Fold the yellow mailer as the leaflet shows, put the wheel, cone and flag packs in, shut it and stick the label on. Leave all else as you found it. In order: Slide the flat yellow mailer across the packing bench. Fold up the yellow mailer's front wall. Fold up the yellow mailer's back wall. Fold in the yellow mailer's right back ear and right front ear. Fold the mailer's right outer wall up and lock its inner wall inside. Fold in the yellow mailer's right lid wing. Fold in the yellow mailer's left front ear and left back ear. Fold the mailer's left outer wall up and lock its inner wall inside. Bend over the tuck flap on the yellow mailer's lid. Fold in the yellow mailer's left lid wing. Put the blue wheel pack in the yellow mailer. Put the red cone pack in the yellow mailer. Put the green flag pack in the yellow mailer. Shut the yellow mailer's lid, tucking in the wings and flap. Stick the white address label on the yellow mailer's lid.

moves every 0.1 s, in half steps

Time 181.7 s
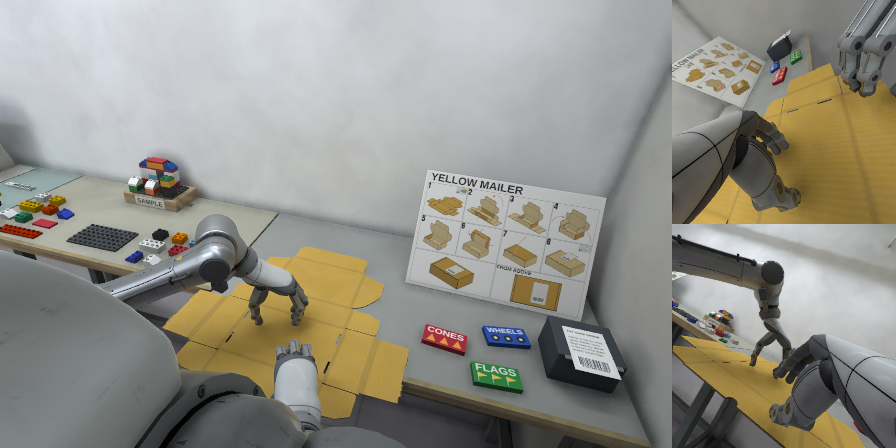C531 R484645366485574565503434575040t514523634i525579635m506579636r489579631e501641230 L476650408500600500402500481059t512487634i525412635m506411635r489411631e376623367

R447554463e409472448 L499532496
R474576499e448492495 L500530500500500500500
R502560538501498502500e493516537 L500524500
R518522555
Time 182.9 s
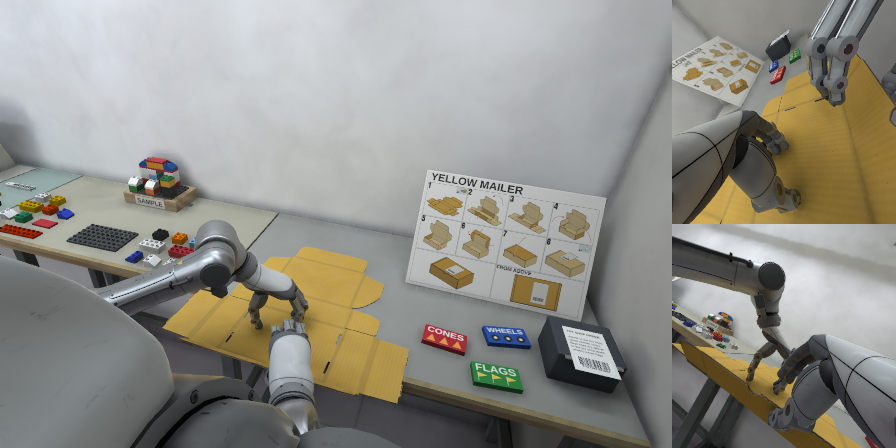C531 R481640376484574565503434575048t513515635i525579635m506579636r489579631e500645242 L476653407500600500402500481059t512488634i525412635m506412635r489411631e377624366

R517474543496500500500t502512499e566514569 Lt501496501
R517482549496500500500t502514498e569510572
R518494551496500500500t503514498e565504571 Li500496501
R519502553496500500500t503514498 Li501496500
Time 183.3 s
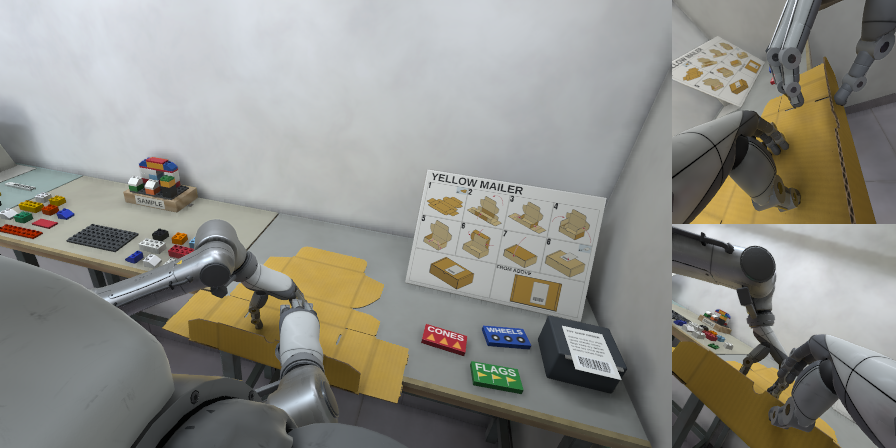C531 R484638385484576562503437578042t514521634i525579635m506579636r489579631e514647256 L476653407500600500402500481059t512487634i525412636m506412635r489411631e377624366

R518514551496500500500t502512498 Li501495500m501497501
R516520545t502511498
R512518530497500499500
R507508512499500498500t501505500
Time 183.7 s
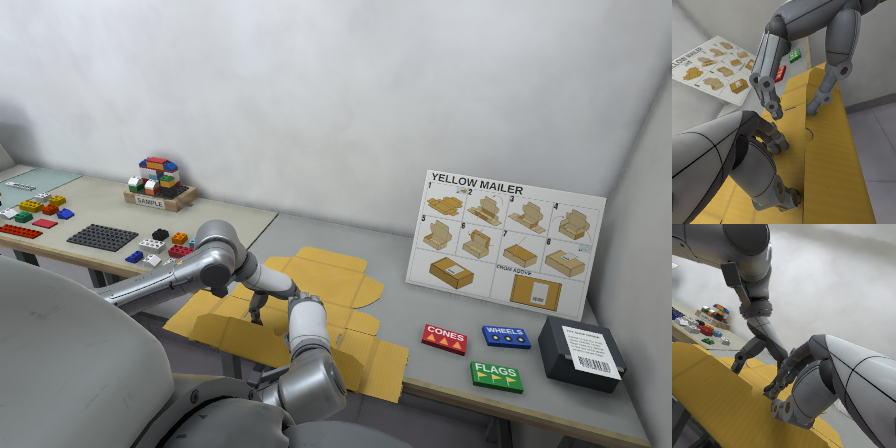C531 R487640392484578561503439579034t515529633i525579635m506579636r489579631e518647264 L476653407500600500402500481059t512487634i525412635m507411635r489411631e377624366

R503506503t500502500 Li500495500
Rt500501501
Rt500499500 Li500495500
Rt500498501 Lt501497500
Rt499497501 Lm500498502
Rt499496501
Rt499494501
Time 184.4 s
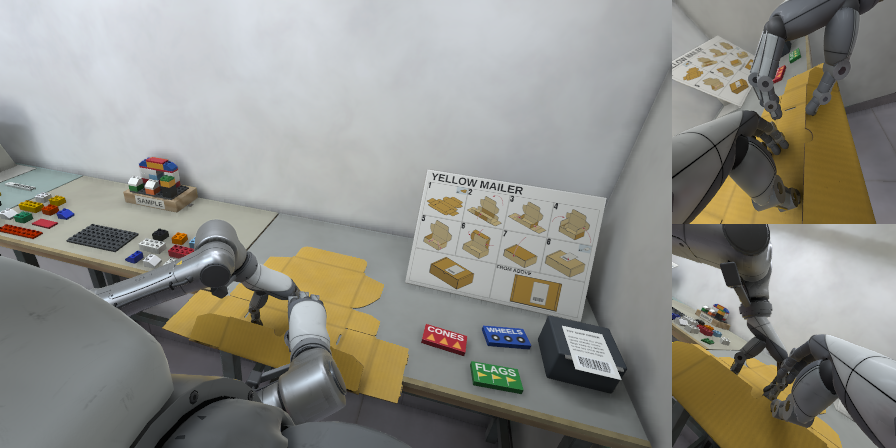C531 R487640392484578561502439579034t515529634i525579635m506579636r489579631e518647264 L476653407500600501402500481060t512487634i525410635m507411635r489411631e377624366

Rt499493501
Rt499492501
Rt499491501 Lt501496500m500497502
Rt498491501 Li500499501
Rt498490501
Rt498489501 Lt501495499i499500500
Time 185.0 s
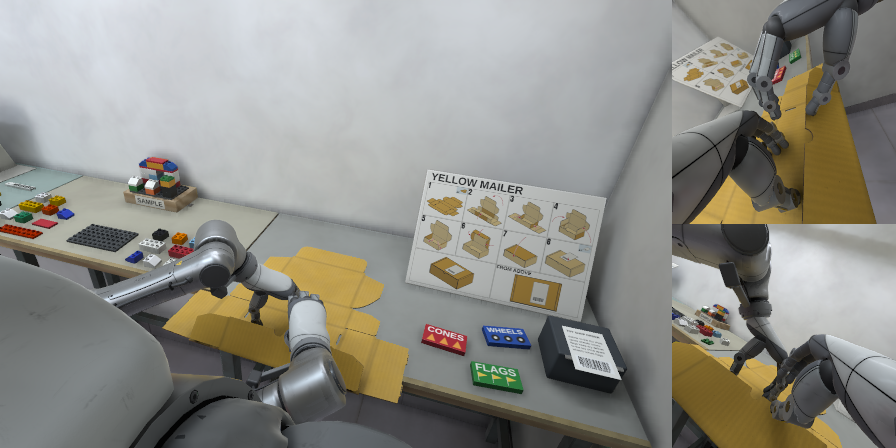C531 R487640392484578561502438579035t515527634i525579635m506579636r489579631e518647265 L476653407501600501402501481061t512488634i525409636m507412636r489411631e377624366

Rt498488501 Lt501496500i500498500m500498501
Rt498487501 Lt500493500i500502500m500501500
Rt498487501 Lt501489500i500505500m500502500
Lt501489500
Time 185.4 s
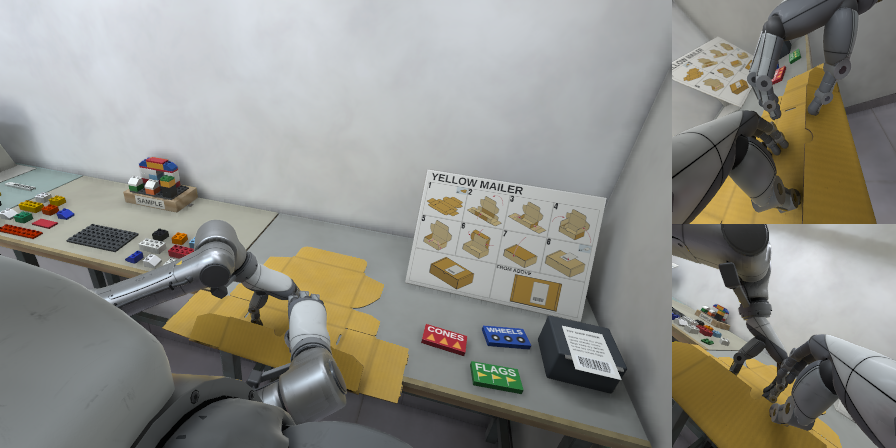C531 R487639392484578561502438579039t514523634i525579635m506579636r489579631e518647265 L476653407501600500402501481061t512488634i525409636m506412635r489411631e377624366

R501506497t498490501 Lt501489500
R499490477503500501500 Lt501490500
R499472453505500502500 Lt501491500i500504500
R506466438508500510500t500497500 Lt501492500i500503500
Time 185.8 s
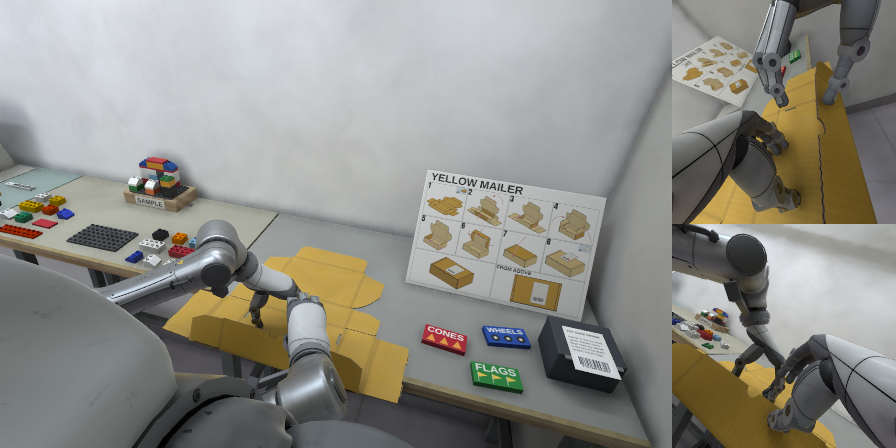C531 R487637388484576562503437578049t513514635i525579635m506579636r489579631e517647260 L476653407500600500402500481060t512488634i525410636m507413635r489411631e377624366

R516470442507502517500t500501500 L497522497501498502500t501492500
R536474477504502522500t501504499 L497500486501486502500t500493500i500502500
R551476514501500523500t501506499 L498480477498474501500m499500500
R540484521500500515500t501507499 L499476481500478500500t500498500i499503500
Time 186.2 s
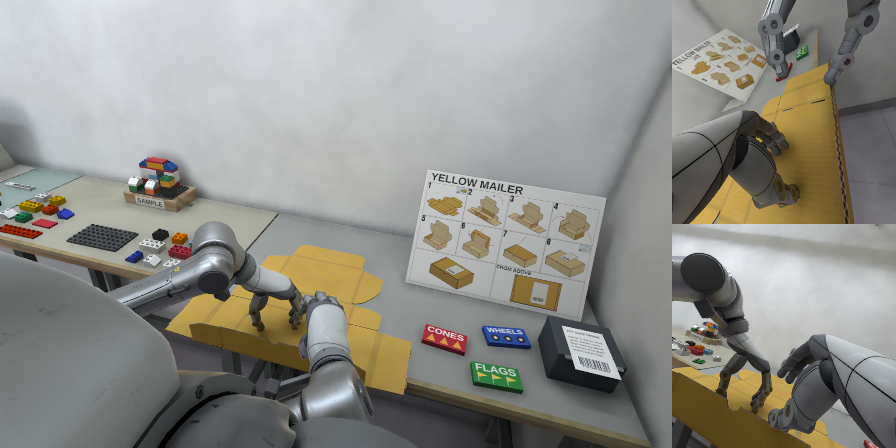C531 R494630384472571565513436576045t513518634i525579635m506579636r489579631e522646254 L476651405500600500405500470053t513482634i525412635m506413635r489411631e377626363

Rt501505500 Lt499504500i500501500m500499500r500501500
R500496496t501504500 L498494494500498500500t499505500i500499500m501498500r499500500
R497498497500500500500 Li500499500r499500500
Lm500499500r500499500
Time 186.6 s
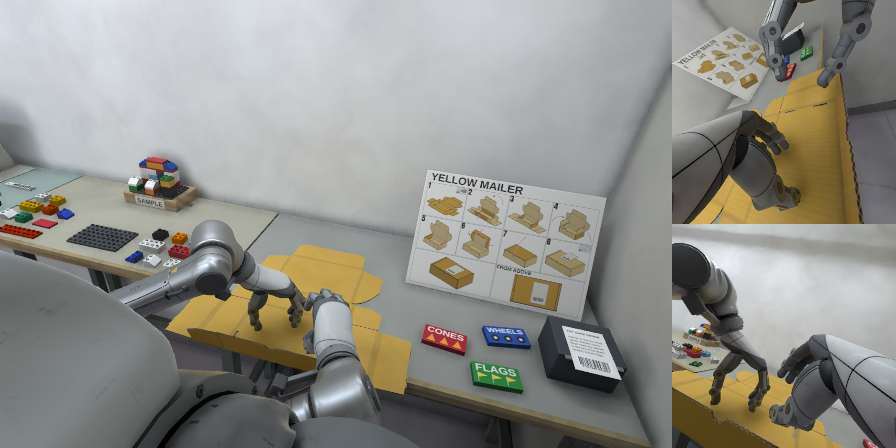C531 R495629384472571565514436576040t514522634i525579635m506579636r489579631e524645255 L476650404500600500405500468058t513486634i525412635m507411635r488411631e377627362

Lr501500500
hold
hold
R497500497
hold
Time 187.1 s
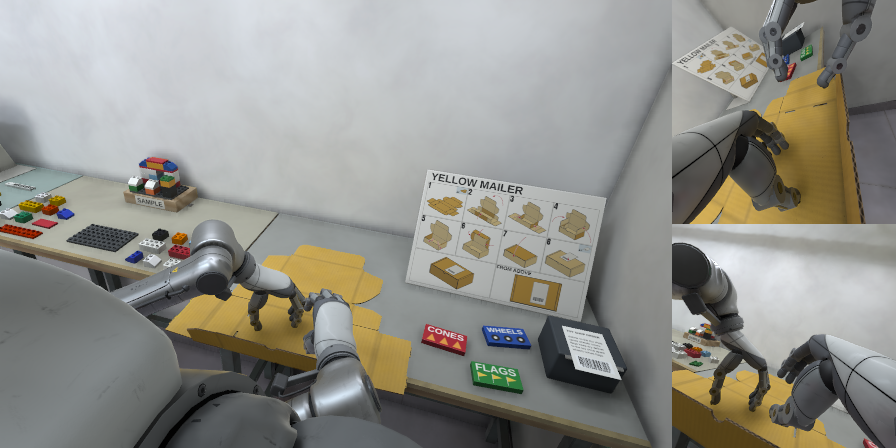C531 R495630384472571564514437576040t514523634i525579635m506579636r489579631e523645255 L476650404500600500405500468059t512487634i525412635m506411635r489411631e377627362

R497500499
hold
hold
R499500498
R516502507497502508500t499496500i500504500m500504499r500504500 L505500496500492500500
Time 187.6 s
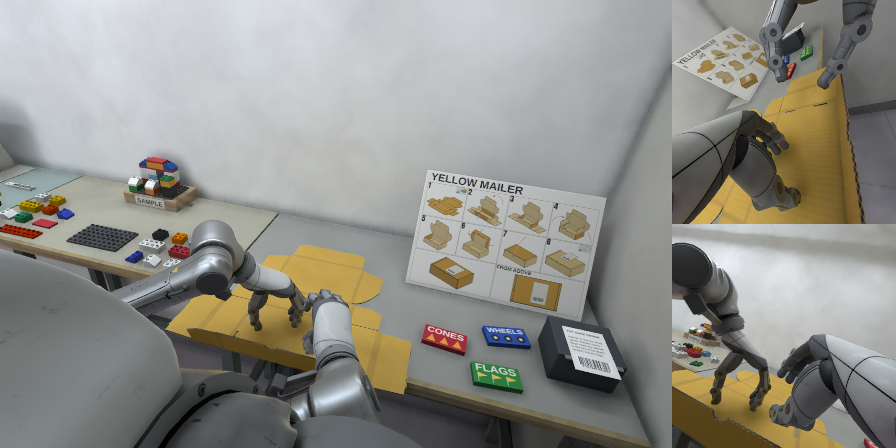C531 R494630384472571564514437576040t514523634i525579635m506579636r489579631e523645255 L476650404500600500405500468059t512487634i525412635m506411635r489411631e377627362

R547506520491504521500t499493500i500507500m500507499r500507500 L512500491500478500500
R570508530488506530500t498490500i500510500m500510500r500510500 L518500486501466502500
R580508533485508534500t498489500i500511500m500511500r500511500e563484529 L522500485503462501500
R578506534485508534500t498489500i500511500m500511500r500511500e561482530 L523500482502462499500
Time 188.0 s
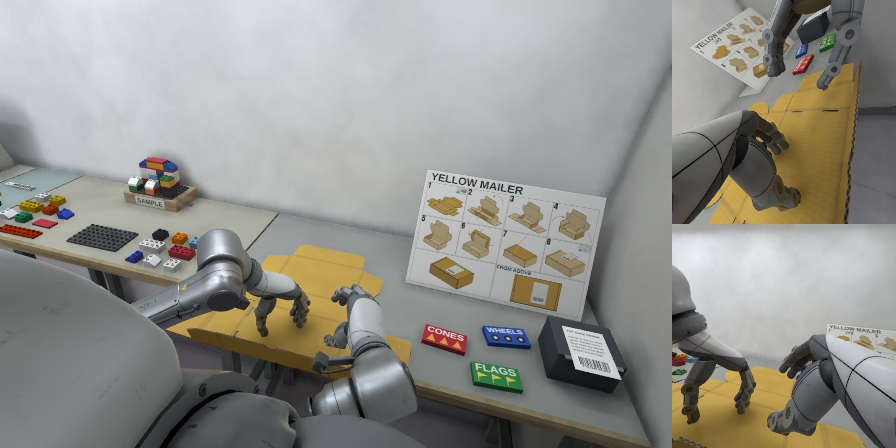C531 R508632391459569560530449580064t512511634i525591635m506591635r489592631e532643259 L480650402500600500416500446059t512487634i525412635m506411635r489411631e383631358

R578508534485508534500t498490500i500510500m500509500r500509500 L521500483500462500500
R575508533485508534500t499494500i500506500r500506500 L519500484500462500500e539512480
R577508532485508534500 L519502484501462502500e530502495
R575510533485508532500 L518502486503462501500e526496505
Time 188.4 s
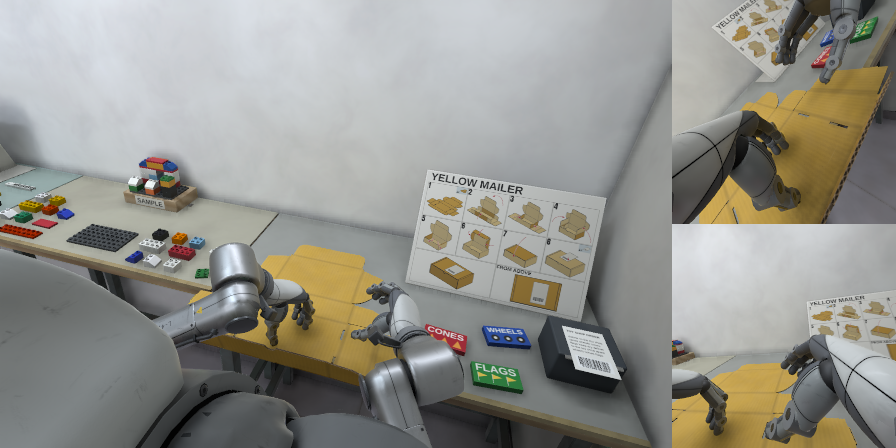C531 R524634397445563555545467583079t511503634i525599635m506598635r489599632e544639264 L484651399500600500433499425059t512487634i525412635m506411635r489411631e390634353

R576510535485508532500 L520500486502462499500e527494509
R572510536487506533500 L520498486500462500500e530492510
R568512538487504533500 L519500484500462500500e535490512
R555516547488496530500 L519500484500462500500e535488512
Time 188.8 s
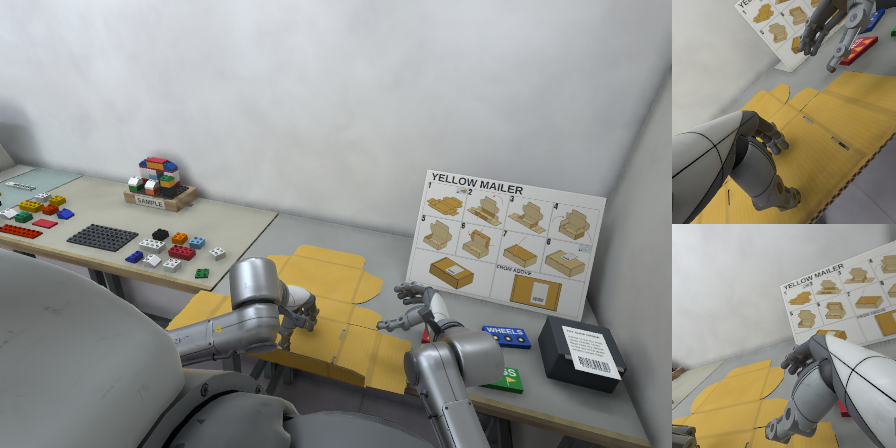C531 R538636405432553551553487584079t511503634i525599635m506598635r489599632e556632270 L489651396500600500457500410059t512487634i525412635m506411635r489411631e396633354

R539520560492486529500 L518500486500462500500e537486513
R527524569496480529500 L515504490500472500500e532488509
R526528571498480527500e550436594 L507512495500486500500e514496503
R526528571497480525500e501472607 L499516496500496500500
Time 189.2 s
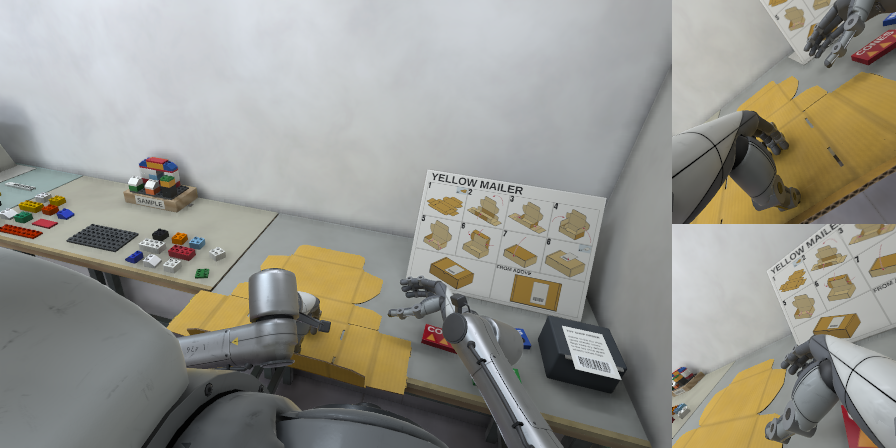C531 R544641417418540541544499590079t511503634i525599635m506598635r489599632e571618286 L492652395500600500472500404059t512487634i525412635m506411635r489411631e402631356

R520526572498478527500 L495518498
R511516560499482524500 L497516497506500500500
R504506533501490513500 L495514493520500496500
L494512490531502492500
